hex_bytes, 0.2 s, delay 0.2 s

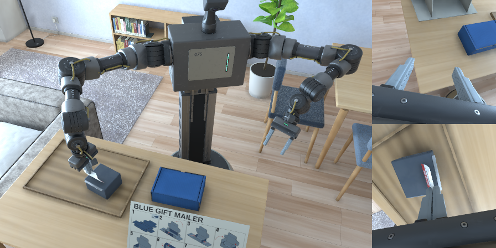R -390 1040 810, 3 100 5, -49 6 -87, 0. L 384 968 883, -48 69 -54, -75 0 66, 70. Base. Camera 1227, 1 69 73, 100 -1 0

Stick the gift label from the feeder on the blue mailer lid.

7FF7FF7EF7F7801800FFF8008008008008008005D4800800800
